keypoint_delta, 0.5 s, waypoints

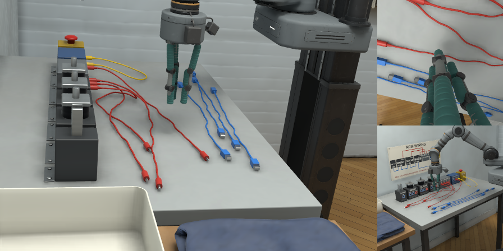R 11 395 1162, 0 100 0, -99 0 15, 23. Base. Camera 495, 4 37 93, 99 -10 0

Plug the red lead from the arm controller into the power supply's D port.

R568500370494500513504499483
